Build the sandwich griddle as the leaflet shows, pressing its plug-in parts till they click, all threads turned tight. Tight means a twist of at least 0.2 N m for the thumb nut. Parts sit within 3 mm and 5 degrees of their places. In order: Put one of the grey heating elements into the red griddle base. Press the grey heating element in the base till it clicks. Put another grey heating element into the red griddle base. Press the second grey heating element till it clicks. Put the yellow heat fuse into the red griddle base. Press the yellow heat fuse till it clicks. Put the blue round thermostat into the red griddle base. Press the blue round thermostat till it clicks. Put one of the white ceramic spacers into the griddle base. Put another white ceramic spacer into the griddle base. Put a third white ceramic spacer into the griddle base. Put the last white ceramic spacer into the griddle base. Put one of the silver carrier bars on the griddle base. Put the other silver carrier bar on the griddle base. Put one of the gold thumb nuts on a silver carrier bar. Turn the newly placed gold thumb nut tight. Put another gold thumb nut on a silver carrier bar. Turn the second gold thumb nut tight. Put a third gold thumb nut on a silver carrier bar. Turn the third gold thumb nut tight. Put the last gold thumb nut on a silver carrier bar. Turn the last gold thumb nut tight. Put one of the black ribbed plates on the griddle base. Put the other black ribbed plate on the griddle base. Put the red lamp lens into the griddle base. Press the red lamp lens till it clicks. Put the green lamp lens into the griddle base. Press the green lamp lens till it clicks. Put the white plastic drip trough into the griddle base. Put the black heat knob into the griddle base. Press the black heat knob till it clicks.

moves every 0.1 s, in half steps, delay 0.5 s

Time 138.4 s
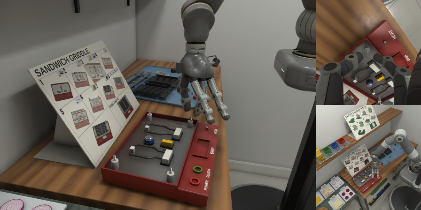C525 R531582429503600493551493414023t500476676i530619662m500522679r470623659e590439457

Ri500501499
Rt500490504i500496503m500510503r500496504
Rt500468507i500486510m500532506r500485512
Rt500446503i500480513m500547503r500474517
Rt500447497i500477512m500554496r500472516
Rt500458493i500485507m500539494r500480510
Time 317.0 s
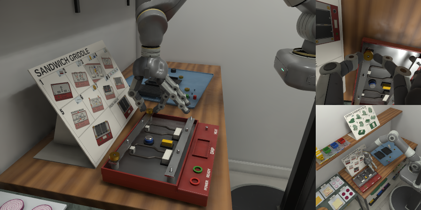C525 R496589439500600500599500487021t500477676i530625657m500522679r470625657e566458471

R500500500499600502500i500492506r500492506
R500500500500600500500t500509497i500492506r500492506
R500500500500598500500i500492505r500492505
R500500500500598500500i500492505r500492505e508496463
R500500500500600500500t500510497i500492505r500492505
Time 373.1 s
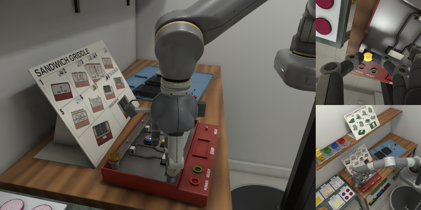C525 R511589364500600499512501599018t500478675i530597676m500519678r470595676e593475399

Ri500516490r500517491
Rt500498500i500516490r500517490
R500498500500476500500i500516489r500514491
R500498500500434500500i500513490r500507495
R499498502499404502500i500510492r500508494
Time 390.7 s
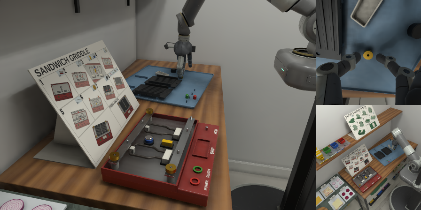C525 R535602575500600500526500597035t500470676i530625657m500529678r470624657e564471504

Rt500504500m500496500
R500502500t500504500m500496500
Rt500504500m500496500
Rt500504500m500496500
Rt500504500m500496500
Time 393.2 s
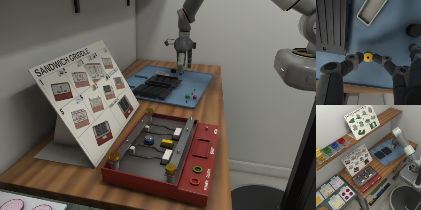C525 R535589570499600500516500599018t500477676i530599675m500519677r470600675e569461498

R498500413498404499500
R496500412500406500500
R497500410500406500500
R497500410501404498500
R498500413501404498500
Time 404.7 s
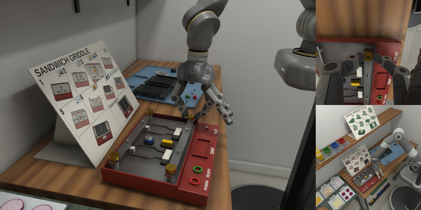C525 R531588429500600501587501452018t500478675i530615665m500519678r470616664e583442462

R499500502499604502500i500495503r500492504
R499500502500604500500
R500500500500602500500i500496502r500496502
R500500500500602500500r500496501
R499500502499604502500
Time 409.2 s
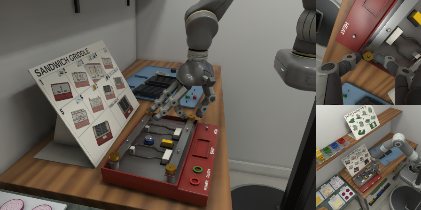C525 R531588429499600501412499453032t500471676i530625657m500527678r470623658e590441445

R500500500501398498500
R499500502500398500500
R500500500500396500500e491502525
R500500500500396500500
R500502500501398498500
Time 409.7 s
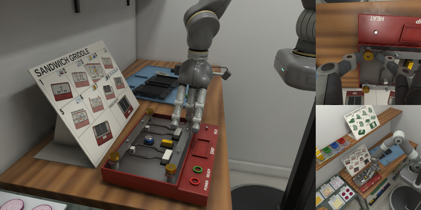C525 R531588429499600501492501400032t500471676i530625657m500527678r470623658e587441454

R499502502501398498500t500503500m500497500
R500500500500396500500t500505500m500494500
R500500500500398500500t500505500
R500502500500434500500t500505500m500494500
Rt500505500m500495500
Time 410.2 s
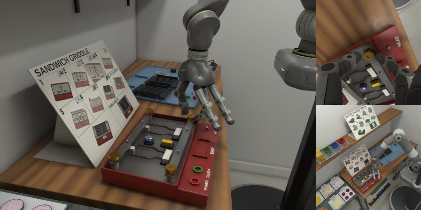C525 R531588429499600501579501439032t500471676i530625657m500527678r470623658e583442462

Rt500501500m500497499r500501499
R500500500500506500500t500504498i500498502m500491496r500499501
R500500500500538500500t500508497i500493506m500485494r500495504
R500500500500578500500t500510496i500492507m500484494r500492507
R500498500500600500500t500510496i500492507m500484494r500492506e516492465
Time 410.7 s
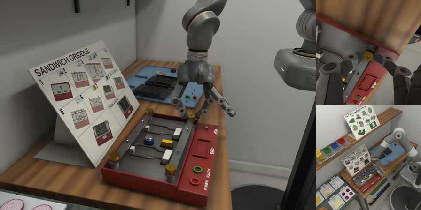C525 R530588429499600500599500515021t500477676i530625657m500521679r470623658e581444469

R500498500499604502500i500492506m500484494r500492506
R500500500499604502500i500492506r500492506
R500498500500604500500i500493505r500492505
R498498499500604500500
R500500500500604500500
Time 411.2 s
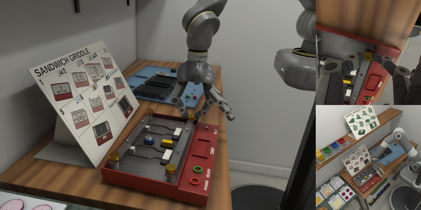C525 R531588429500600501597500475018t500478675i530618663m500519678r470617664e583443464

R499500502499602502500r500495503
R499498502499602502500r500494503
R499498502500604500500
R499500502500604500500e512500462
R499500502500602500500t500509497r500496501
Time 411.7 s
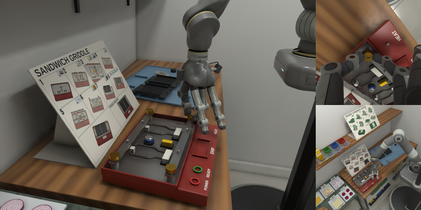C525 R531588429500600501530501405018t500478675i530608670m500519678r470605671e586442456

R499500502500604500500
R499500502499604502500r500496502
R499500502499604502500
R502500501500602500500
R501500502500602500500
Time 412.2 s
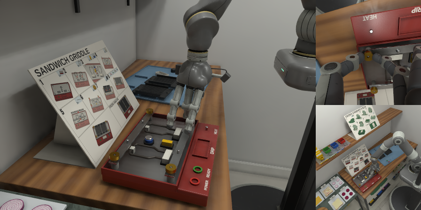C525 R531588429500600501430500429017t500479675i530608670m500519678r470598675e589442446

R501498502499602502500
R502498501499602502500e518508457
R502500501500604500500
R500500500500604500500
R502500501500604500500
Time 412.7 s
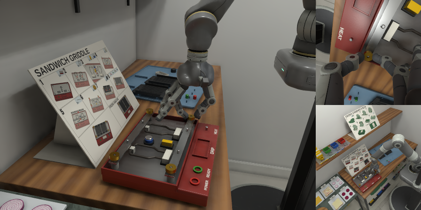C525 R530588429500600501401500511017t500479675i530608670m500519678r470594677e592443438

R502500501499604502500
R500500500501602502500
R500500500500602500500t500508497m500487495
R500500500500602500500t500503499m500494498
R500500500500600500500t500499500m500501500
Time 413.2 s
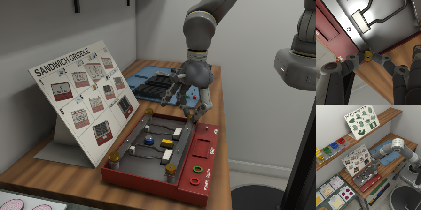C525 R530588429500600500455500589017t500479675i530608670m500519678r470594677e597446427

R500500500500568500500t500498500m500502500
R500500500500526500500t500497500m500503500
Rt500496500m500503500
Rt500495500i500507495m500505500r500513493
Ri500509493r500519490
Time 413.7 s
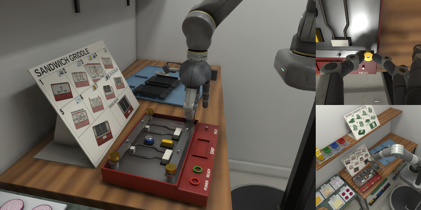C525 R530588429500600500550500586018t500478675i530608670m500520678r470594677e601451415

R500500500500496500500i500508494r500523486
R500500500500464500500i500509493
R500498500500422500500i500509493r500507494
R499498502500400500500r500505495
R499498502500396500500r500505496
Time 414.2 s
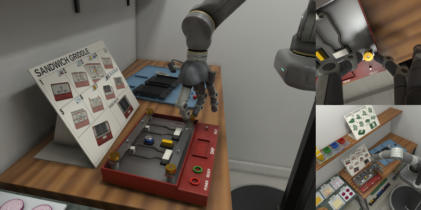C525 R531588429500600500567500574029t500473675i530611668m500525678r470601673e602452413

R500498500500396500500i500503497r500507494e488482538
R502498501500396500500
R502500501500396500500i500503497r500505496
R500500500501396498500i500504496
R500500500501398498500
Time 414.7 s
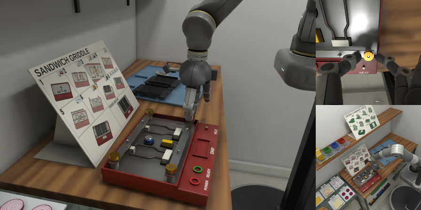C525 R530588429500600500514500599032t500472675i530622659m500527678r470617663e598447422

R500500500500398500500
R499498502500396500500
R501498502501396498500
R500500500501398498500
R500500500500398500500
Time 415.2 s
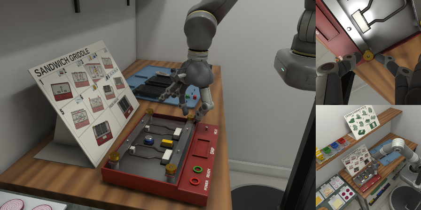C525 R531588429500600501424499565032t500472675i530622659m500527678r470624657e594443433

R500500500500396500500
R500500500501396498500
R500500500501398498500e491500527
R500500500500398500500
R502500501500396500500
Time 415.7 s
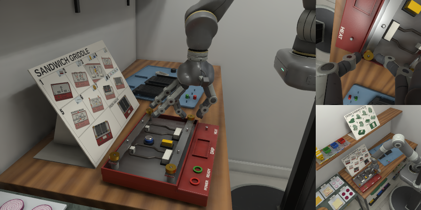C525 R531588429500600501404500471032t500472675i530622659m500527678r470625657e591442444

R499498502501396498500
R499500502501398498500
R500500500500396500500
R500500500500396500500
R500502500500396500500
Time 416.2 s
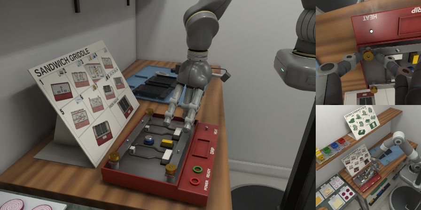C525 R531588429499600501483501402032t500472675i530622659m500527678r470625657e588441452

R500502500501398498500e488506524
R500502500501398498500t500501501i500503497m500497500
R500500500500396500500t500509501m500495500
R499500502500398500500m500495500
R500500500500434500500t500505500i500503497m500495500
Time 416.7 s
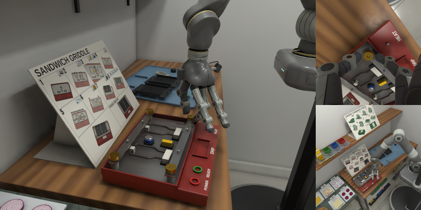C525 R531588429499600501567501425032t500472675i530622659m500527678r470625657e584442461

R501502498500476500500t500501500m500495500
R502500499500498500500t500503499m500497499r500499501
R500500500500506500500t500508498i500501499m500492497r500496504
R500500500500540500500t500512496i500497502m500486495r500493506
R500500500500580500500t500512495i500494505m500485494r500493506
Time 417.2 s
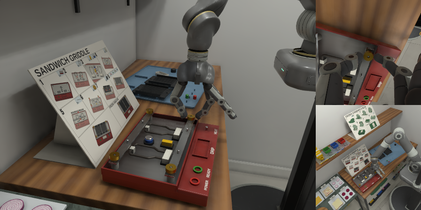C525 R530588429499600501599501511021t500478676i530621660m500522678r470625657e581444469

R502500501500600500500t500512495i500494505m500484494r500492506
R500500500500604500500i500495503r500492506
R500500500499604502500i500496503r500492506e514494464
R501500498499604502500i500496503m500484494r500492505
R501500498500604500500t500511496i500495503r500492505
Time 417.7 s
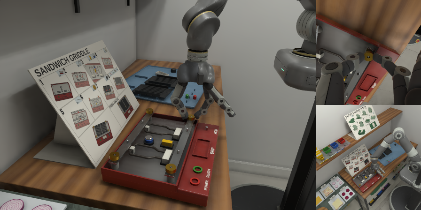C525 R530588429499600501599501485017t500479676i530615666m500520678r470619662e582443466

R500500500500602500500i500498501
R500500500499602502500r500494503
R500500500499602502500i500497501e514498464
R500500500500604500500i500496502r500495502
R498500499500604500500i500495503r500495502
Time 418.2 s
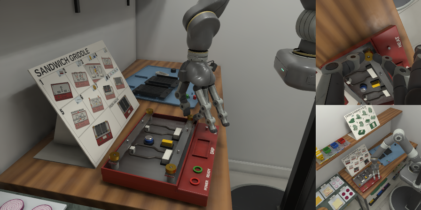C525 R531588429499600501550501413017t500480676i530609670m500520678r470608670e585442457

R498500499499604502500i500494503r500495502
R500500500499604502500
R500500500499602502500
R499502502500602500500t500509497i500498501m500488495
R499500502500604500500t500507498i500501499m500491497r500503499
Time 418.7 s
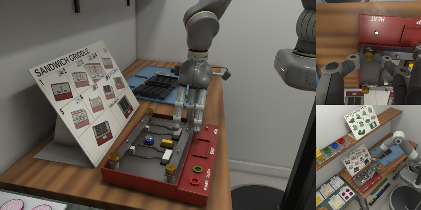C525 R531588429500600501446501416017t500480676i530603673m500520678r470598675e589442448

R499500502499604502500i500503498m500490497r500506497e515506460
R499500502499604502500i500505497r500506497
R499500502499602502500i500505497r500505497
R499502502500602500500
R499502502500604500500t500506498i500505498m500493497r500505497
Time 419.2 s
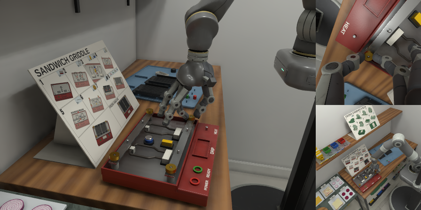C525 R531588429500600501400500490017t500480676i530598675m500520678r470596676e592442440

R499500502500604500500i500505497r500506497
R501500502499602502500i500505497r500506497
R501500502499602502500m500493498r500504498e522520450
R501502502500602500500t500505498m500494498
R500502500502604501500t500502499i500499500m500498499r500499500
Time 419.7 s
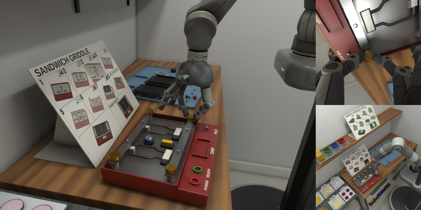C525 R530588429500600500438500578017t500479676i530603672m500520678r470603672e596445429

R500502500502600501500t500499500i500498501m500501500r500498501
R502500501500566500500t500498500m500502500
R500500500500526500500t500497500m500503500
Rt500496500m500504500
Rt500494499i500507496m500505500r500507496
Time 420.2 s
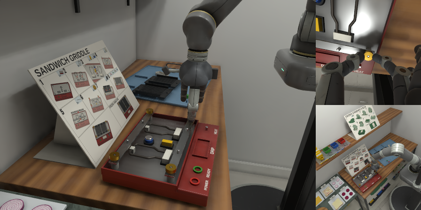C525 R530588429500600500532500595017t500479676i530609669m500520677r470610668e601450416

Ri500511493m500503500r500511492
R500500500500496500500t500497500i500512491r500512491
R499500502500462500500i500510492r500509493
R501500502500420500500r500506495
R502498501501400498500i500504497
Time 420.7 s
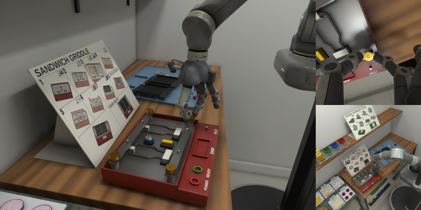C525 R530588429500600501567500574026t500475676i530608669m500524678r470609669e602453412

R500498500501396498500i500502498r500501499
R500498500500396500500r500504497
R500498500500394500500
R500498500501396498500r500502498
R500500500501396498500i500503497
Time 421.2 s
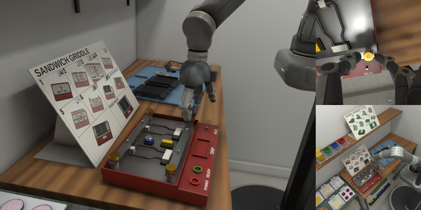C525 R531588429499600501532499595032t500471676i530623658m500526678r470623659e600449419

R500500500500396500500i500503497
R502500501500396500500i500503497
R502500501501396498500i500503497
R500500500501394498500i500503497
R498498501501396498500i500503497
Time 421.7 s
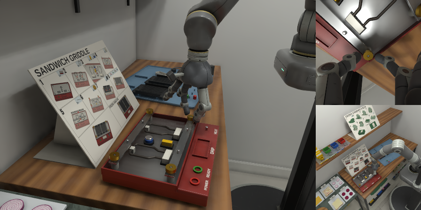C525 R530588429499600501437499578032t500471676i530620661m500526678r470625656e595444431

R499500502501396498500i500503497e488496530
R500500500501396498500i500504496
R500500500500396500500
R500500500500396500500i500506495
R501500502501396498500
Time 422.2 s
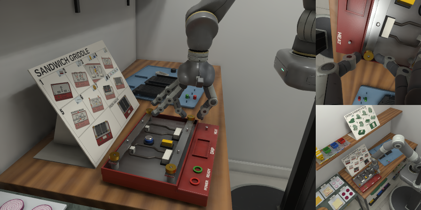C525 R530588429499600501403500477032t500471676i530617664m500526678r470625657e591442442

R500500500501396498500
R500500500501396498500i500505496e488502528
R500500500501396498500i500505496
R500500500500396500500i500505496
R499500502500396500500i500504496
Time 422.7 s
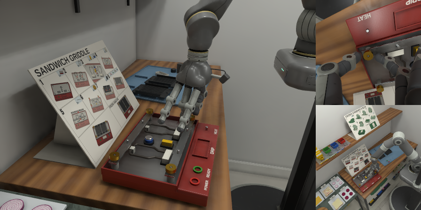C525 R531588429499600501458500409032t500471676i530617664m500526678r470625657e588441451

R502500501501396498500
R500502500501396498500
R500502500500396500500t500503500m500498501e488506528
R500500500500394500500t500505500m500496501
R500500500501398498500t500505500m500495500
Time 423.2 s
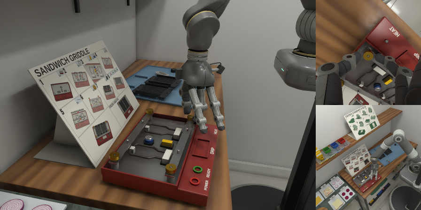C525 R530588429499600501554501416032t500471676i530622659m500526678r470625657e585442460

R500502500501434498500t500505500m500494500
R500502500500476500500t500505500m500494500
R500500500t500501499m500498499
R500498500500506500500t500504498i500498502m500493497r500497502
R499500502498540499500t500508497i500493506m500488495r500493506
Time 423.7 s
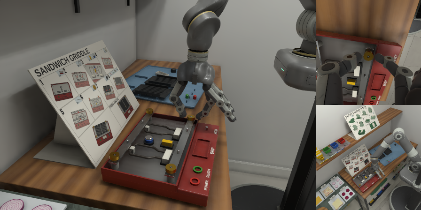C525 R531588429499600501600501502026t500474676i530624657m500524679r470625657e581444468

R500500500499580502500t500510497i500493506m500484494r500493506
R500500500499600502500i500492506r500492506e514492462
R500500500500604500500t500509497i500492506m500484494r500492506
R500500500500604500500i500492506r500492506
R499500502500604500500i500492505r500492505
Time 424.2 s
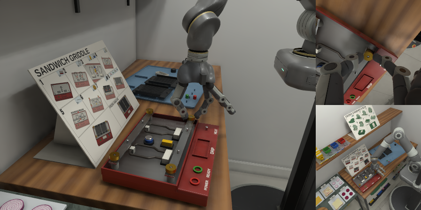C525 R531589429500600500600500509018t500478675i530622659m500520678r470622659e581444469

R499500502500602500500i500492505m500486495r500492505
R499500502499602502500t500506498i500492505m500489496r500492505
R499500502499604502500t500503499i500494503m500493498r500494503
R500500500500604500500i500500499r500500499
R500500500500604500500i500505497r500505497e512500462
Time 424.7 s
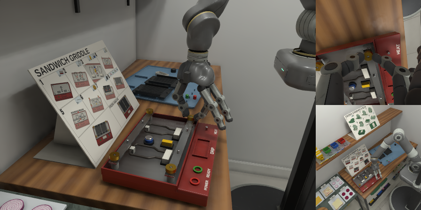C525 R531589429500600501571501429016t500479675i530611668m500519678r470611668e584442459

R499500502500602500500i500507496r500507496
R499500502500602500500i500506497r500506497
R499500502499604502500
R499500502499604502500
R502500501500602500500
